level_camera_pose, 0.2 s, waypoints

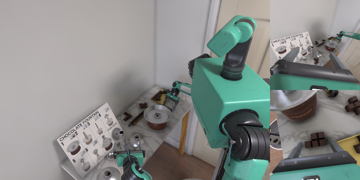R 225 1140 1285, -39 85 -35, -66 0 75, 92. L -77 774 612, -14 29 94, 99 11 12, 110. Base. Camera 1163, -3 59 81, 100 5 0
R556785571461585465434500575092 L481694403486529594599511512110 B500500500

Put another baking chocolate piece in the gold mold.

R556783571460585464433500574072 L481694403486529595599511512110 B500501500
